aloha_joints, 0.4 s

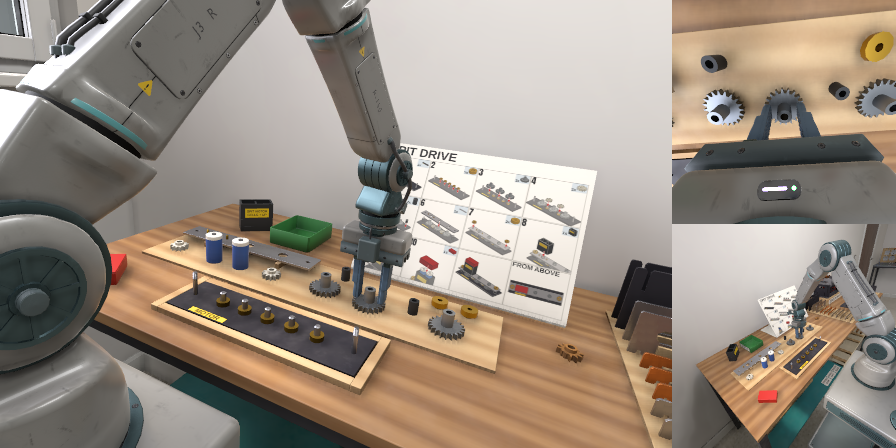R joints 11 36 -4 108 4 36 -17, 539 -120 882, 0 0 -100, 0 -100 0, 36. Torso joints 532. Base. Camera -69 -311 1220, 87 38 -32, 43 -90 9
[0.183, 0.635, -0.078, 1.877, 0.072, 0.628, -0.305, 0.32, 0.532, 0.000, 0.000, 0.000]

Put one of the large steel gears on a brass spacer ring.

[0.183, 0.633, -0.078, 1.878, 0.072, 0.628, -0.305, 0.14, 0.532, 0.000, 0.000, 0.000]
